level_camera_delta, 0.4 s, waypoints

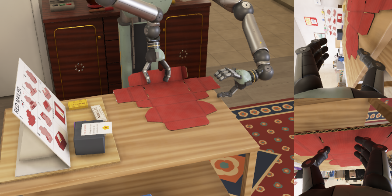R 30 891 1677, 9 91 -39, 97 0 22, 65, tips 0 -44 145, 23 38 146, 0 38 147, -23 38 147. L 309 863 1548, -94 10 -33, 10 99 3, 78, tips 0 49 145, 23 -48 147, 0 -48 147, -23 -48 147. Base. Camera 934, -1 51 86, 100 2 0

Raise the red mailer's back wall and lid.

R499521502499500499487t500505500i500500500m500500500r500500500 L479500494500500500501t500501500i500500500m500499500r500499500 B500500500
